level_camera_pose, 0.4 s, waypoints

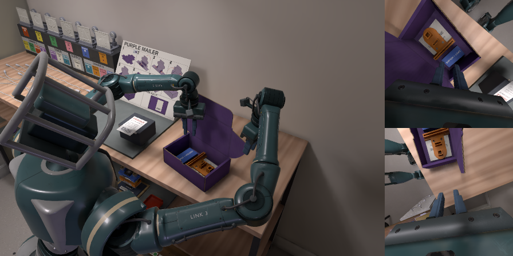R 201 642 719, -13 98 12, 70 0 71, 23. L 6 705 880, 3 100 -6, -98 4 21, 22. Base. Camera 1726, 1 61 79, 100 -2 0
R550660430487598512570500571023 L501676470503600494402504521022 B500500500

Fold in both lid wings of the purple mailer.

L491665479506599491403504478022
